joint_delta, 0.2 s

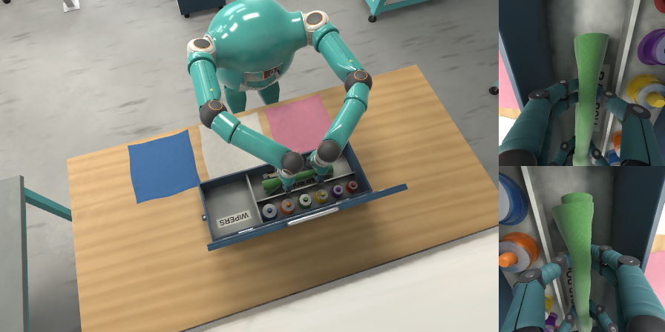R joints 130 37 -94 57 -65 91 45, 609 -65 48, -14 -1 -99, -99 1 14, 15, tips 0 -18 144, 12 13 146, -12 14 145. L joints 123 37 -78 58 -78 98 48, 605 62 47, -13 1 -99, 99 -2 -13, 15, tips 0 25 144, 12 -8 146, -12 -7 146. Torso joints 343. Base. Camera 983 -284 1180, -38 9 -92, 28 96 -2

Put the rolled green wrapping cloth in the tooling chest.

R496497499495497496496485t500517493i500486495m500489496 L497497498495496495496485t500483494i500513494m500513494 B500500500
